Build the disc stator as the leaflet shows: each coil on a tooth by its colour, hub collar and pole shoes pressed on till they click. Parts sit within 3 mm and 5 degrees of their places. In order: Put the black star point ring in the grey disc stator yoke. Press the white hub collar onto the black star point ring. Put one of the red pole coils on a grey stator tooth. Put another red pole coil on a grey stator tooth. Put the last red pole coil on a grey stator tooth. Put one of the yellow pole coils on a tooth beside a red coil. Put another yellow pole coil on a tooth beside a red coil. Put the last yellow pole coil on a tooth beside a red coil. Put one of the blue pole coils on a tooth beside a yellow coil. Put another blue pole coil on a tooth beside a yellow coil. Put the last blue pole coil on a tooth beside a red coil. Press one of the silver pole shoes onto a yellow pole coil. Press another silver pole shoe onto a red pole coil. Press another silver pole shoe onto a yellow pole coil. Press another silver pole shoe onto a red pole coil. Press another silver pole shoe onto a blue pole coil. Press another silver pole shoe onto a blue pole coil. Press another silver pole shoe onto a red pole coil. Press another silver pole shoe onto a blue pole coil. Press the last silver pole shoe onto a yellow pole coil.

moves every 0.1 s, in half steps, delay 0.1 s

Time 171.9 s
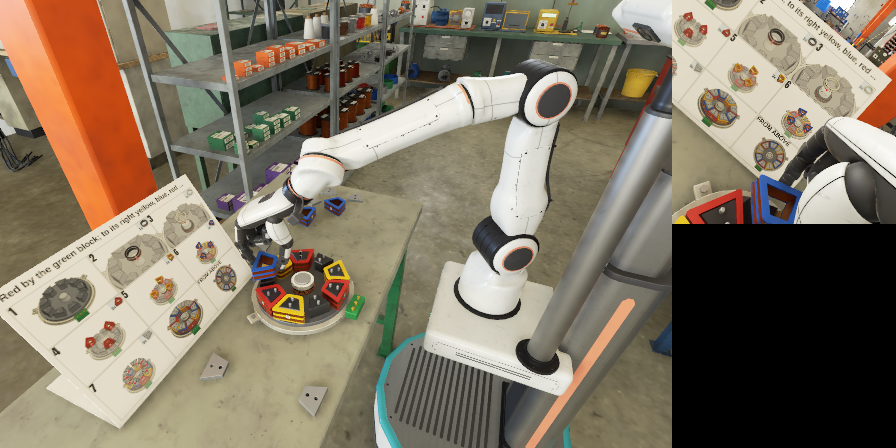C535 R459641409500600500404500527029t522532676i522601678m509564589r486560580l469559573e591548420

R503496503
hold
R501498502
R501498502t500524495r499501499l500501500
hold
R502500501
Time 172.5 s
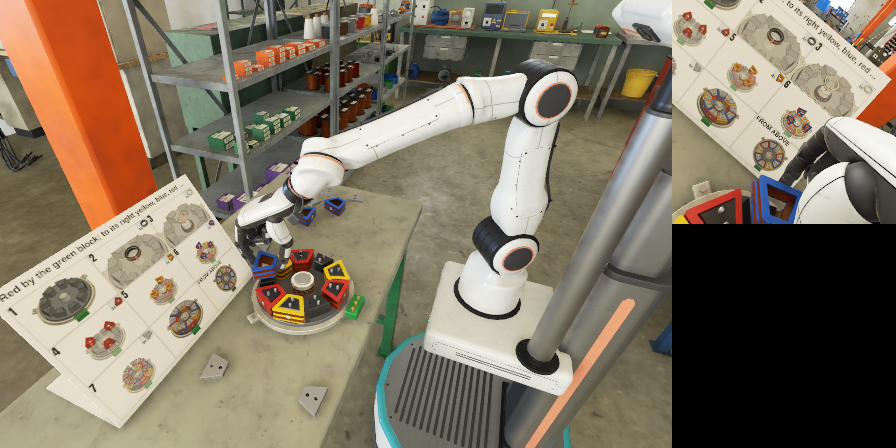C535 R459641409500600500404500527029t521532676i522600678m509564589r485561579l469560572e591548420

R502510499502496501500
R503516497
R504518499
R502518501
R501518502
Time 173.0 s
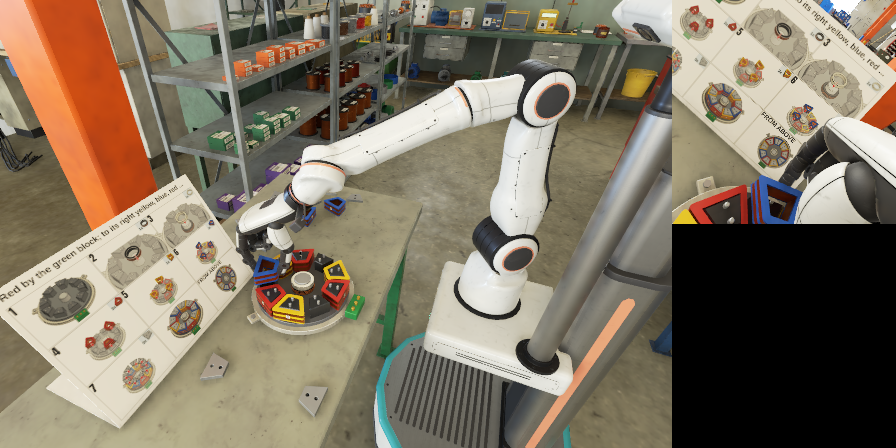C535 R459645409500600501403500525029t521532676i522600678m509564589r485561579l469560572e590548419

R501520502
R502526501
R502528501
R501520502
R503512503
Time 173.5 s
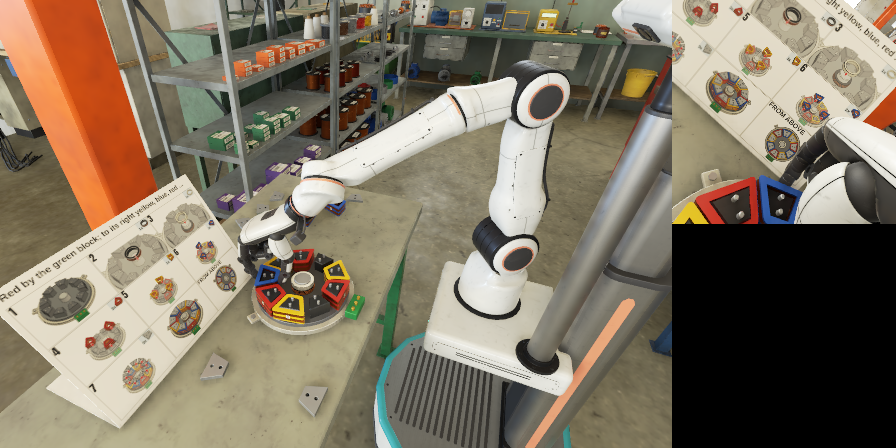C535 R459653409500600500403500525029t521532676i522600678m509564589r485561579l469560572e587549419

hold
hold
Rt501518496i502481496
R502496501t500506499i500494499
R502484501t500499500i500501500
R501468504t500499500i500501500
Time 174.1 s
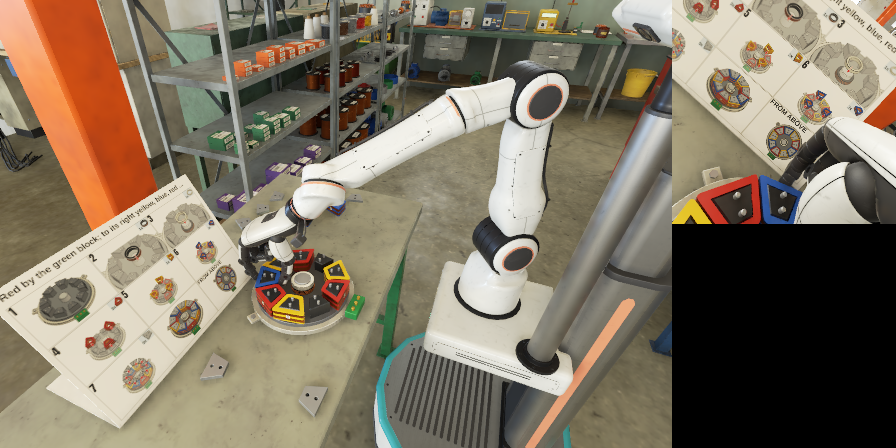C535 R459653409500600500403500525030t521531677i522601678m509564589r485561579l469560572e587549419

R505444516t500499500i500501500
R510432535t500498500i500502500
R517446568500502500500t500492500i500508500m500498507r500500504l501497504
R523472601t500490500i500510500m500499508r500498505l500498504
R527492617500504500500m500500509r500497510l500499506
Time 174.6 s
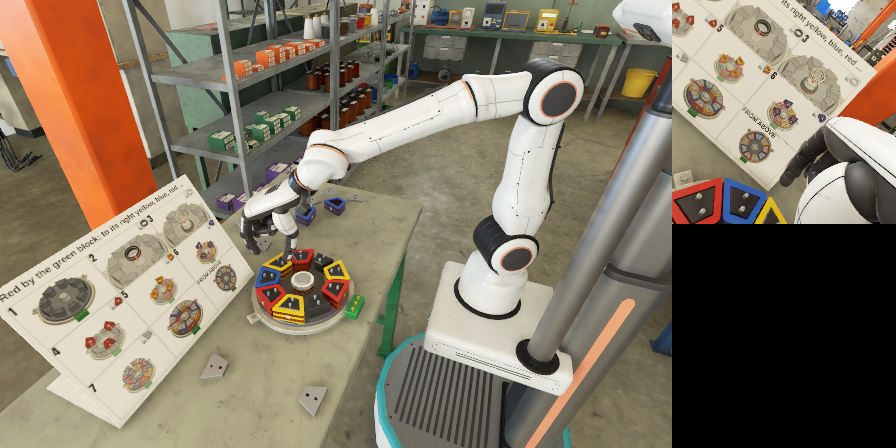C535 R461640420499600501403499526039t521525677i522608678m509562594r485560582l469558575e594548420

R527498617500504500500m500500508r500499506l501499503
R527502617500504500500m500499507r500500505l502497505
R526508619501504498500r500500503l502498504
R525512616502504499500m500500502r500500503l501499504
R526514614502504499500i499500500m500500501r500500503
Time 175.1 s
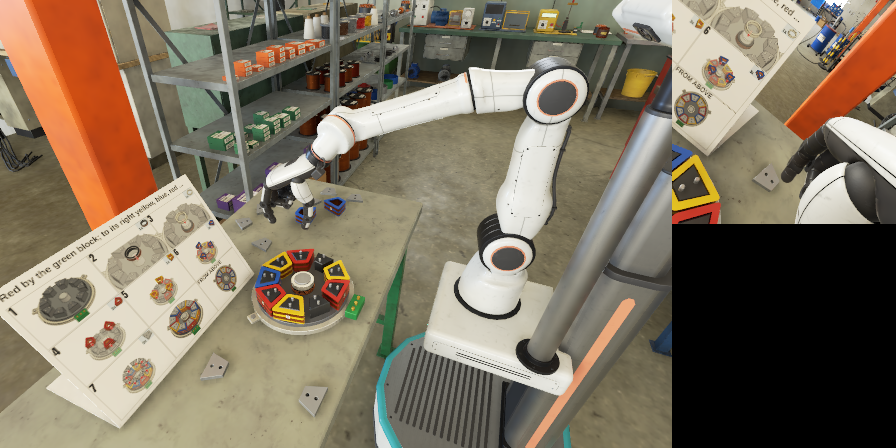C535 R468641452499600499404500529046t521520677i522613678m509562604r486558591l470555582e598548422

R528518615502504499500r500499502l500500502
R526522613502504501500
R525528604502504501500
R521530588504504499500
R514526557
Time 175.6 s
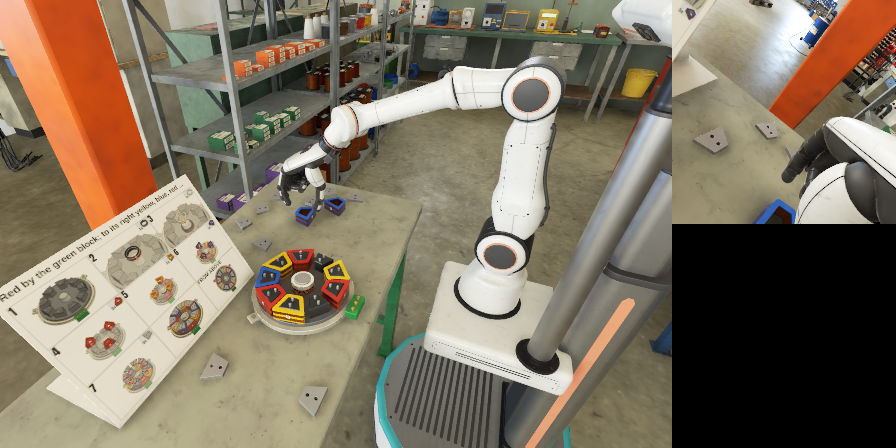C535 R474647482500600499405500532046t521520677i521613678m509562605r486557594l470555584e592548426

R508522530502502501500
R505512512
hold
hold
hold
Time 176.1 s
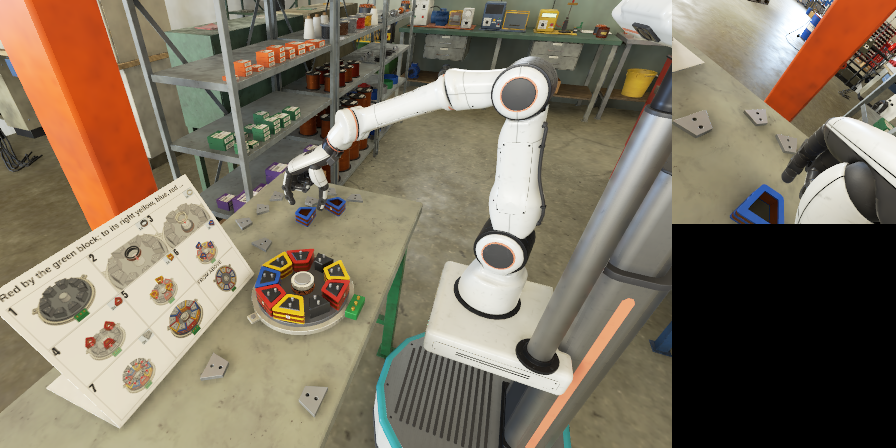C535 R476651488499600500406500533046t521520677i521613678m509562605r486557594l470555584e589549429

hold
hold
R501500498
hold
R501500498
R501498498
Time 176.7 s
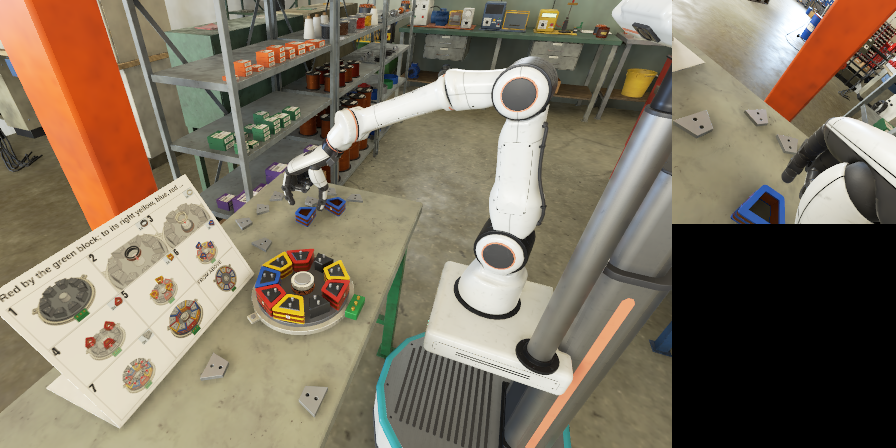C535 R476651488499600500406500533046t521520677i521613678m509562605r486557594l470555584e589549429

hold
R500500500t500503500i500497500
R498508499t500506500i500495500
R494518498501502498500i500495500
R496528499t500505500i500495500
R498530499t500504500i500494500
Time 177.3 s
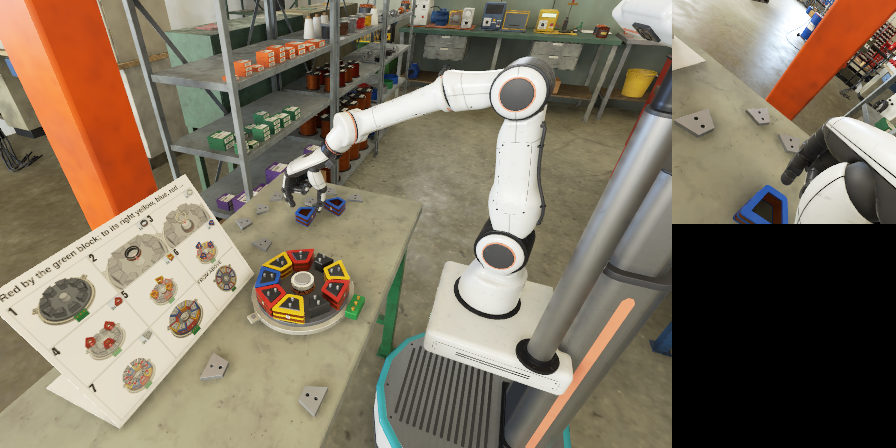C535 R475654487500600500406500534039t521524677i521608678m509562605r486557594l470555584e588549429

R502522501t500504500i500494500
R502512501t500504500i500494500
R502504499t500504500i500494500
Rt500504500i500494500
Ri501495499
